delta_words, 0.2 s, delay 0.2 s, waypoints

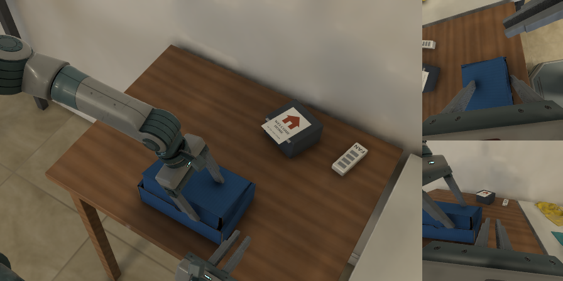R 61 1026 474, 50 35 79, 85 1 -53, 16. L -15 1053 598, 36 93 -7, -52 13 -84, 102. Base. Camera 1157, 0 81 59, 100 0 0

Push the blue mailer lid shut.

R down 1 tipaway 0 L left 4 down 13 near 6 tipnear 4 tipleft 3 open 17 B500500500
